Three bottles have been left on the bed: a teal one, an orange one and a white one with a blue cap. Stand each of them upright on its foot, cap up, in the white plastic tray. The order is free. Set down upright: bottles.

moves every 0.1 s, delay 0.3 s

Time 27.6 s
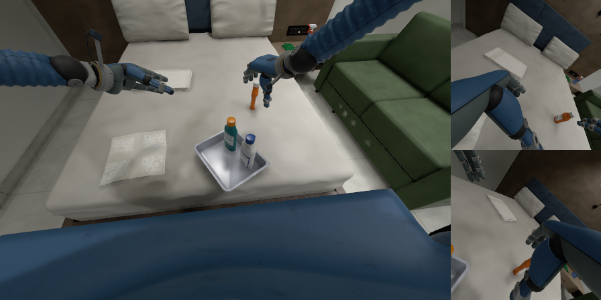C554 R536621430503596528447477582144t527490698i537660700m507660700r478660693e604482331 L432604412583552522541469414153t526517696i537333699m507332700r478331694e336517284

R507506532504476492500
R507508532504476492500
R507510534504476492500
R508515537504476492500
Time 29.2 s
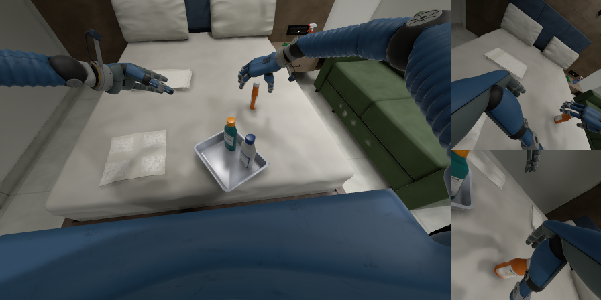C554 R542644470503593536403495522144t527490698i537660700m507660700r478660693e604538348 L432604412583552522542469414153t526517696i537333699m507332700r478331694e335517283

R500499499
hold
hold
R500503499t500505500i500495500m500496500r500495500 L501499498
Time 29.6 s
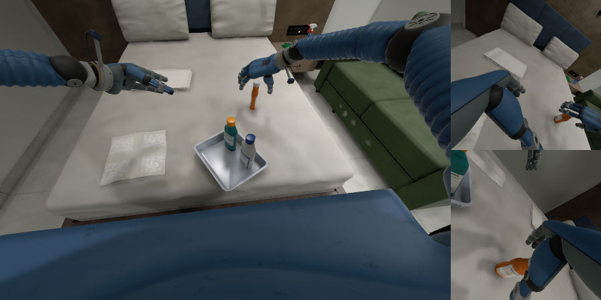C554 R542646470504592538403495522144t527490698i537660700m507660700r478660693e604539348 L432604412583552521541469414153t526517696i537333699m507332700r478331694e336517283

R501507500t500513500i500488500m500488500r500487500
R501511501t500513500i500488500m500488500r500487500
R502513501t500512500i500488500m500488500r500487500
R501514501t500513500i500488500m500488500r500487501
R501514501t500513500i500488500m500488500r500487501
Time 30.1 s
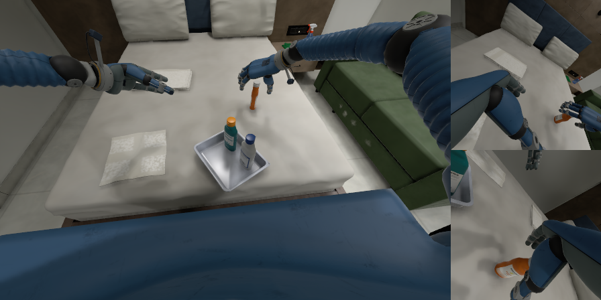C554 R542647470504593538403495522131t527496698i537653700m507654700r478654693e603540349 L432604412583552521541469414153t526517696i537333699m507332700r478331694e336516283

R501514501t500511500i500488500m500488500r500488500
R501513501t500510500i500488500m500488500r500488500
R501512502t500510500i500488500m500488500r500490500
R501512501t500509500i500495500m500495500r500495500
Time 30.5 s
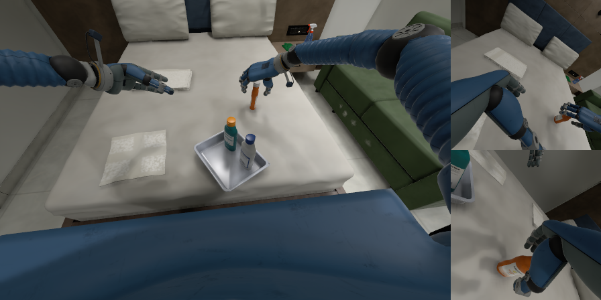C554 R542651471504593537403495522097t527514698i537636700m507638700r478636694e601544349 L432604412583552521541469414153t526517696i537333699m507332700r478331694e336516283

Rt500502500i500497500m500495500r500497500
R501504499500501500500t500502500
Ri500497500m500498500
Rt500507499i500495499m500498499
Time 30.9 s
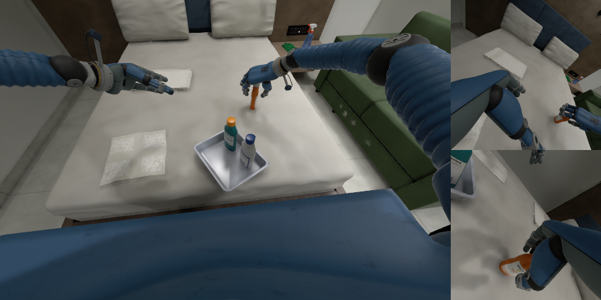C554 R542656472504593538403495522071t527526698i537622700m507624700r478623694e599549349 L432604412583552521541469414153t526517696i537333699m507332700r478331694e336516283

Rt500501500i501500500m500500499
Ri500502500m500501500
hold
hold
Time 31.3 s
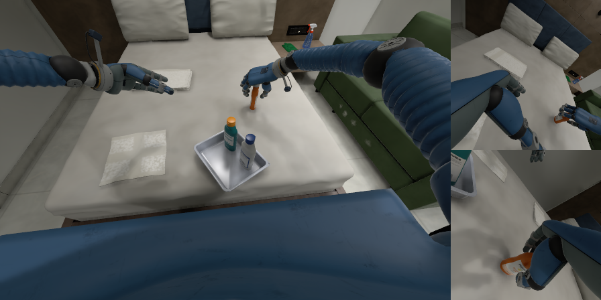C554 R542657472504593537403495523064t527529698i537619700m507621699r479622694e598550349 L432604412583552521541469414153t526517696i537333699m507332700r478331694e336516283

R500497498
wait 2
R500499498t500505500i500495500m500495500r499495500
R500500498
Ri500495500m500495500r500495500
Rt500504500i500496500m500495500r500494500
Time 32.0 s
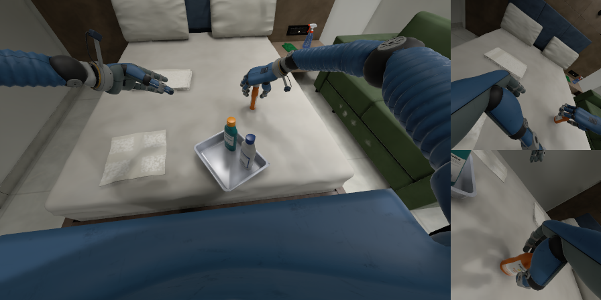C554 R542657472504593537403495523066t527529698i537621700m507622699r479622694e598550349 L432604412583552521541469414153t526517696i537333699m507332700r478331694e336516283

Ri500496500m500495500r500494500
Rt500504500i500496500m500495500r500494500
R501498498t499504500i500496500m500495500r500494500
Rt499504500i500496500m500495500r500494500
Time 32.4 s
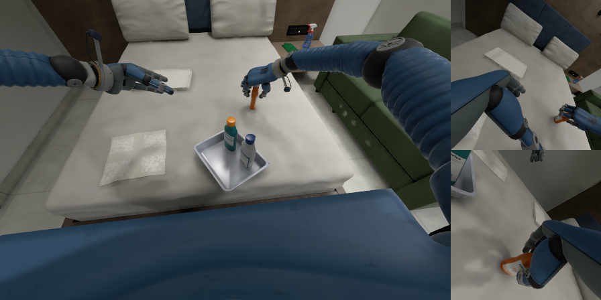C554 R542658472504593537403495523054t527534698i537615700m507615699r478615694e598550349 L432604412583552521541469414153t526517696i537333699m507332700r478331694e336516283

Rt500504500i500496500m500495500r500494500
Rt500505500i500496500m500495500r500494500
Rt500505500i500496500m500495500r500494500
Rt500501500i500496500m500501500r500494500
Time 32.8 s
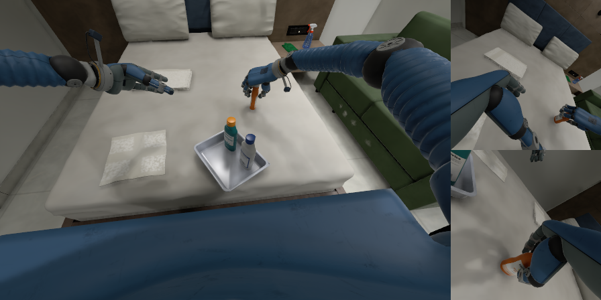C554 R542658472504593537403495523044t526539698i537609700m507608699r478606694e598550350 L432604412583552521541469414153t526517696i537333699m507332700r478331694e336516283

Rt500499500i500496500m500501500r500494500
Rt500502500i500501500m500499500r500499500
Rt501512498i500496499m500495499r500503500
Rt501520496i500492498m500494498
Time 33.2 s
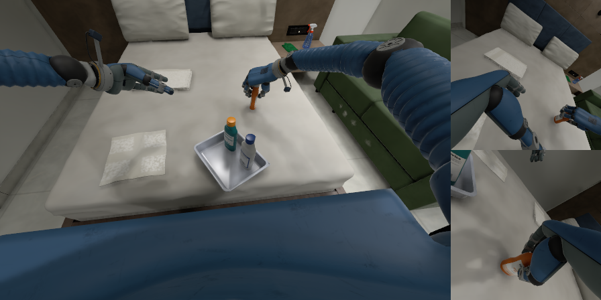C554 R542658472504593537403495523036t527542698i537605700m507605700r478600694e598550349 L432604412583552521541469414153t526517696i537333699m507332700r478331694e336516283

Rt501520495i500490498m500493498
Rt501520495i500488497m500492497r500499500
Rt501520495
Rm501491497
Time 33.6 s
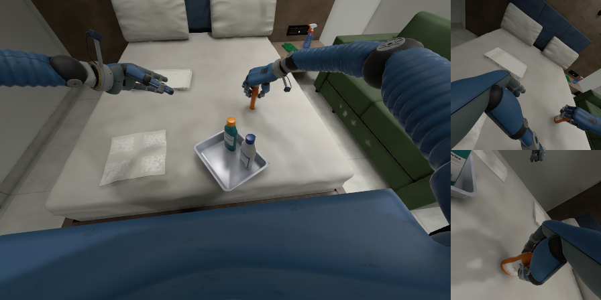C554 R542658472504593537403495523034t527545698i537604700m507605700r478599694e598550349 L432604412583552521541469414153t526517696i537333699m507332700r478331694e336516283

R500496498t501521494i499487496
R500488498t501522494
R500477498m500491497
R499460497t501524493i500486496
R497447494t502527492i500485496m500490497
R491436488
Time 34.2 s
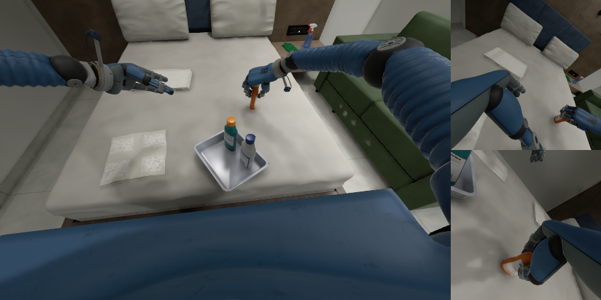C554 R542657472504593537403495523033t527545698i537604700m507605700r478598694e598550349 L432604412583552521541469414153t526517696i537333699m507332700r478331694e336516283

R485432480500499500500
R475436470500498500500i499484495
R467444461
R459458452499497500500
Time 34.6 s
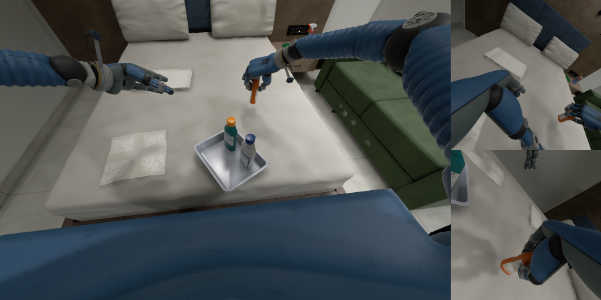C554 R541642471504592538403495523032t527546698i537604700m507605700r478598694e603539348 L432604411583552521541469414153t526517696i537333699m507332700r478331694e336516283

R453471447
R451483443498497500500
R449491441498497500500
R448495440498496500500
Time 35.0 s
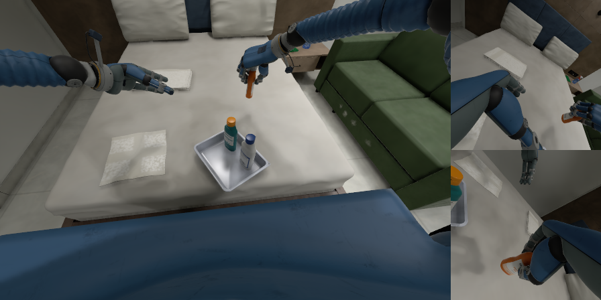C554 R531626460504592539403494522032t527546698i536604700m507604700r478598694e607519345 L432604412583552521541469414153t526517696i537333699m507332700r478331694e336516283

R448497440
R449497440498496500500
R449498439
R452498438499497500500
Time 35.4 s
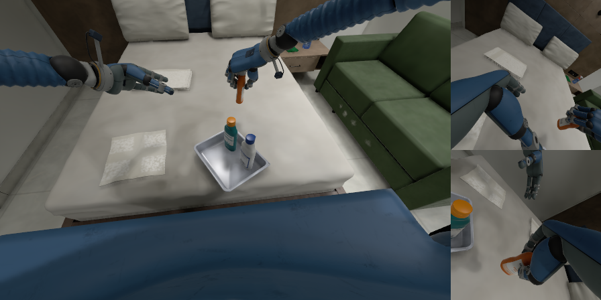C554 R515624442503592539402494520032t527546698i536604700m507604700r478598694e605505342 L433604412583551521541469414153t526517696i537333699m507332700r478331694e336516284

R454498436499497500500t501526492
R458498433498496500500
R462498431
R467498429498496499500
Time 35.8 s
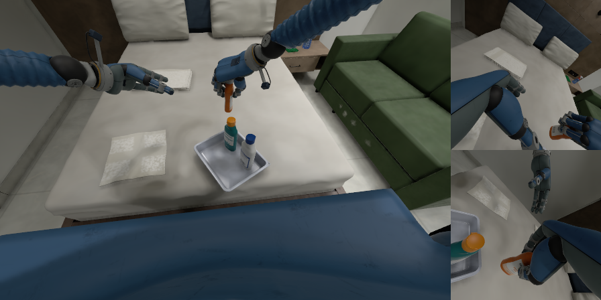C554 R500624424502592539402494517032t527546698i536604700m507604700r478598694e596494340 L433604412583551521541469414153t526517696i537333699m507332700r478331694e336516284

R472499427
R479501425499497499500e472478490
R484505425e475484492
R490514431498498500500e478494498
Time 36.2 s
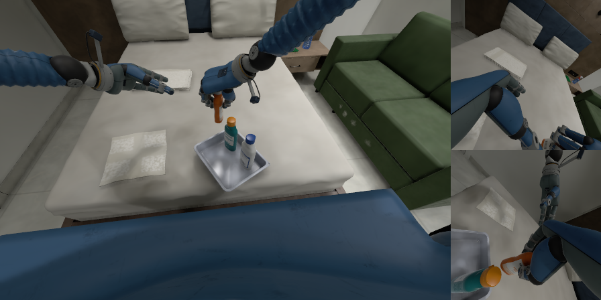C554 R488623404500592538401495514032t527546698i536604700m507604700r478598694e585483337 L433604412583551521541469414153t526517696i537333699m507332700r478331694e336516284

R492523441e476505504
R495531458e479517512
R497533473e484524516
R499524486e491522514
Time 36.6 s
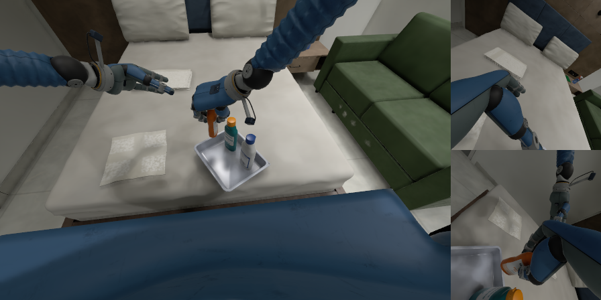C554 R483626382500592539401494513032t527546698i536604700m507604700r478598694e576476333 L433605412583552521541469414153t526517696i537333699m507332700r478331694e336516284

Re497516510
hold
Rt500526493m501489496
hold
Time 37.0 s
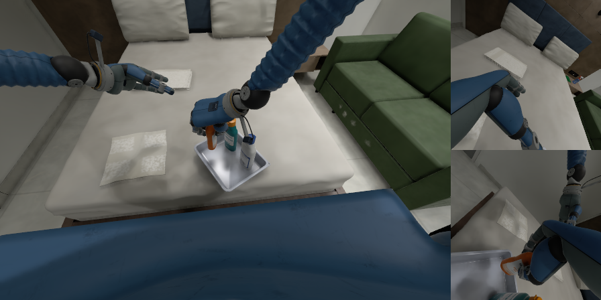C554 R482636373500593538401495512032t527546698i536604700m507604700r478598694e570480336 L433605412583552521541469414153t526517696i537333699m507332700r478331694e337517284

hold
hold
R501498499
R501499499
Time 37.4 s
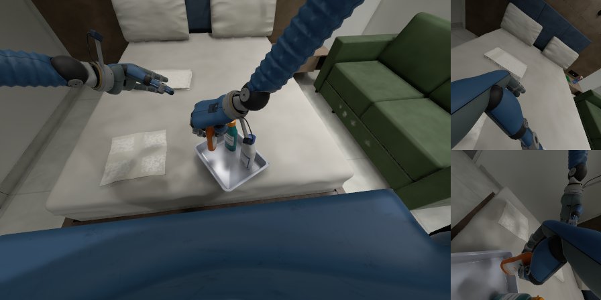C554 R482636373500593537401495512032t526545698i536603699m507604700r478598694e571481337 L433605412583552521541469414153t526517696i537333699m507332700r478331694e336517284

R502499500501500500500
hold
hold
R501498499
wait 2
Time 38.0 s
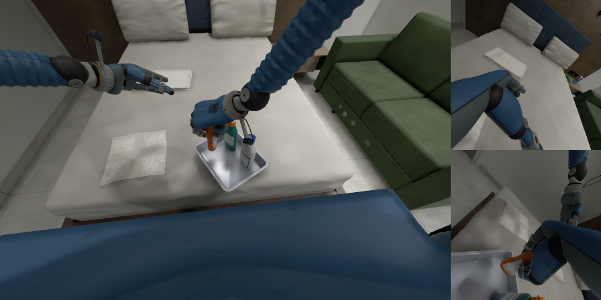C554 R482637373500593537401495512032t526545698i536603699m507604700r478598694e571481337 L433605412583552521541469414153t526517696i537333699m507332700r478331694e336517284

R501510499
R501521499
R501532499
R500535500
R500533500
R501530499
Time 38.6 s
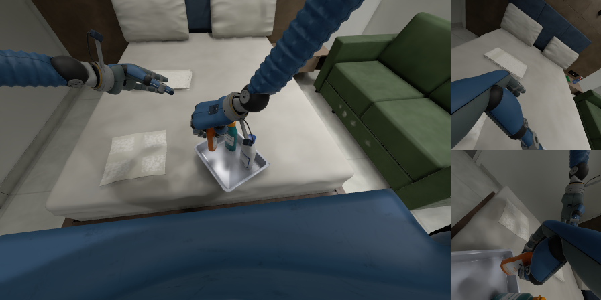C554 R482639373500593537401495512032t526545698i536603699m507604700r478598694e570483338 L433604412583552522541469414153t526517696i537333699m507332700r478331694e336517284

R501525498e500532514
R501521499e500527511
R501516498
R501511499
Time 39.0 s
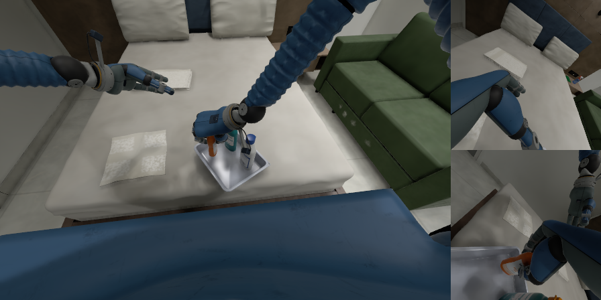C554 R482650373500593537401495512032t526545698i536603699m507604700r478598694e568493343 L433605412583552522541469414153t526517696i537333699m507332700r478331694e336517284

hold
hold
hold
Rt500520495i500489497m500492497
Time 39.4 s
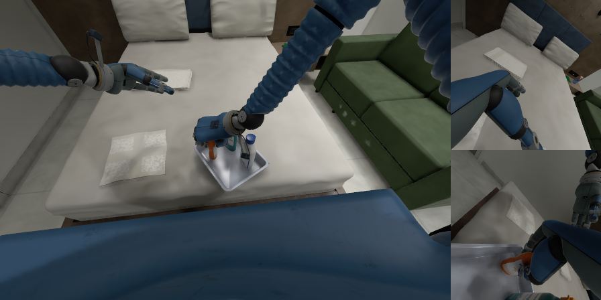C554 R482656373500593537401495512032t526545698i536603699m507604700r478598694e567499346 L433604412583552522541469414153t526517696i537333699m507332700r478331694e336516284

Rt500507499i500496499m500497499
Rt500499500i500501500m500501500r500501500
Rt500498500i500502500m500502500r500503500
Rt500497500i500503500m500503500r500504500
R501498499t500497500i500504500m500504500r500505500
R500490498t500489500i500512500m500511500r500513500
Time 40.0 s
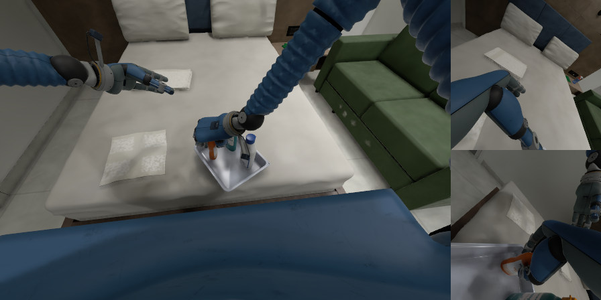C554 R482657373500593538401495512036t526543698i537605700m507606700r478599694e567499346 L433604412583552521541469414153t526517696i537333699m507332700r478331694e336516284

R500481496t500483499i500519500m500517499r500522500
R501467494t500478500i500523500m500518500r501519500
R502456493t500478500i500522500m500520500r500523500
R503445494m500516500r500518500
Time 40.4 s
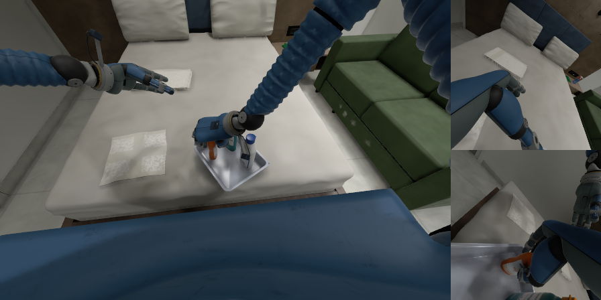C554 R482656373500593538401495512053t526535698i537615700m507615700r478610694e567499346 L433604412583552521541469414153t526517696i537333699m507332700r478331694e336516284

R505437496r500513499
R508433500
R511432504
R514434509
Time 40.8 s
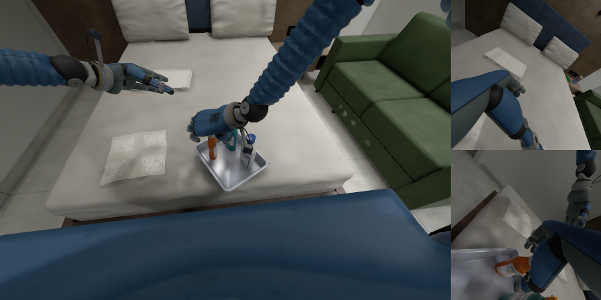C554 R482643372499592538401494512102t526511698i537640700m507639700r478638694e569489341 L433604412583552521541469414153t526517696i537333699m507332700r478331694e337516284

R517437513
R518443517
R518451518
R517461517
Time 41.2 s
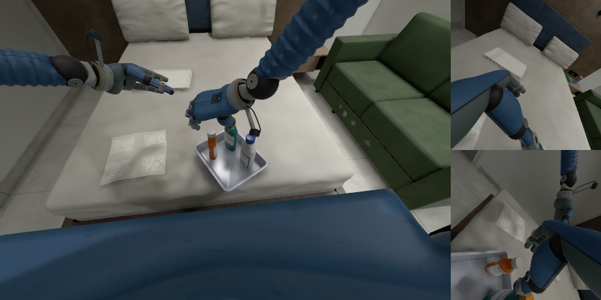C554 R485623373499593538401495512104t526510698i537640700m507641700r478641693e575472331 L433604412583551521541469414153t526517696i537333699m507332700r478331694e337516284

R514470515
R510480510
hold
hold
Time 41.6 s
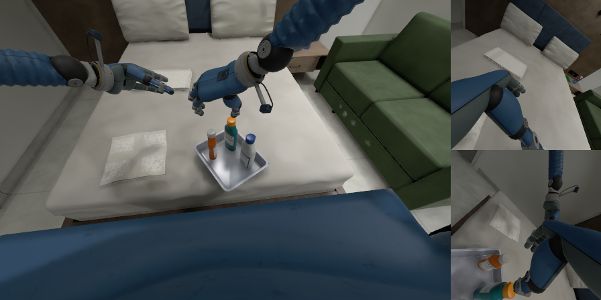C554 R490609378499593538401495511104t526510698i537640700m507641700r478641693e585464322 L433604412583552521541469414153t526517696i537333699m507332700r478331694e336516284

hold
hold
hold
hold
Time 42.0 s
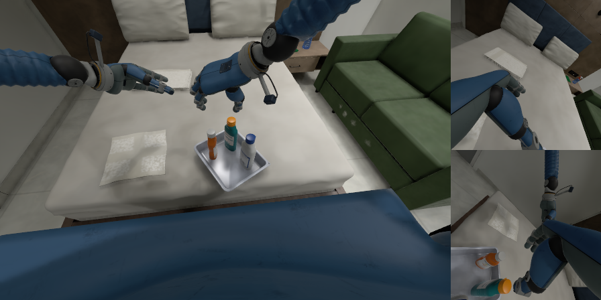C554 R492605380499593537401495512104t526510698i537640700m507641700r478641693e589462320 L433604412583552521541469414153t526517696i537333699m507332700r478331694e336516284

hold
hold
hold
hold
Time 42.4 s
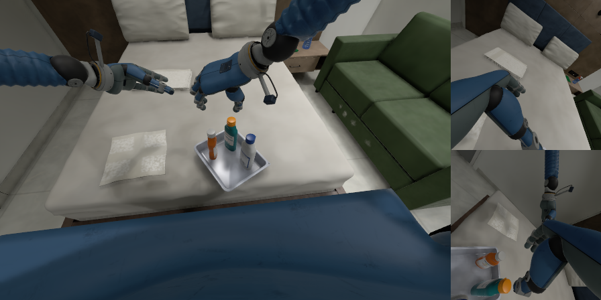C554 R492605380500593538401495512104t526510698i537640700m507641700r478641693e588462320 L433604412583552521541469414153t526517696i537333699m507332700r478331694e336516284

hold
hold
hold
hold
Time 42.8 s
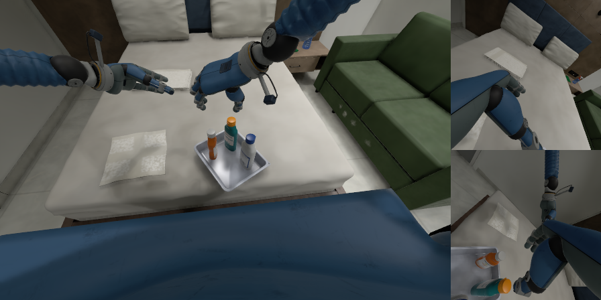C554 R492605380500593538401495512104t526510698i537640700m507641700r478641693e588462320 L433604412583552521541469414153t526517696i537333699m507332700r478331694e336516284

done
